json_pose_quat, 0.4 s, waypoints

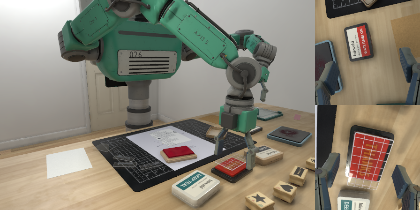R 588 -47 790, 0 0 -100, 100 6 0, 77. L 400 320 872, 10 -48 -87, -100 -5 -8, 87. Base. Camera 869 -476 1042, -80 55 -23, 56 83 0
{"right": {"position": [0.588, -0.047, 0.790], "rotation": [0.000, -0.685, -0.729, 0.001], "gripper": 0.077}, "left": {"position": [0.400, 0.320, 0.872], "rotation": [0.142, 0.695, -0.673, 0.207], "gripper": 0.087}, "base": [0.000, 0.000, 0.000]}

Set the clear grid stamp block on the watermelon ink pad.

{"right": {"position": [0.579, -0.067, 0.853], "rotation": [0.001, -0.685, -0.729, 0.001]}, "left": {"position": [0.399, 0.320, 0.872]}}
